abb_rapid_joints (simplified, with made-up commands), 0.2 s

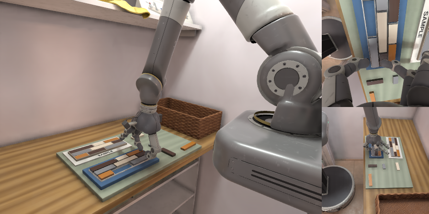R joints 9 35 6 129 -23 14 27, 487 -29 62, 9 -2 -100, 96 -27 9, 28, tips 0 -27 158, 30 123 158, 0 25 160, -30 122 160. Torso joints 881. Base. Camera 40 512 441, 55 -79 -27, -81 -59 6
MoveAbsJ [8.7,34.8,5.9,128.6,-23.3,14.4,27.0], v10, fine, tool0;
g_MoveTo 28.2;
Set_thumb [0.0,-26.9,157.7];
Set_index [30.3,123.3,158.1];
Set_middle [0.0,24.6,160.5];
Set_ring [-30.3,121.7,159.8];
Set_torso [880.8];
Set_base [0.0,0.0,0.0];

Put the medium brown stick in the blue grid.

MoveAbsJ [7.3,33.7,1.8,129.0,-18.0,14.9,34.6], v150, fine, tool0;
g_MoveTo 28.7;
Set_thumb [0.0,-27.1,157.6];
Set_index [30.3,124.2,157.5];
Set_middle [0.0,24.8,160.4];
Set_ring [-30.3,124.9,157.0];
Set_base [0.1,0.0,0.0];
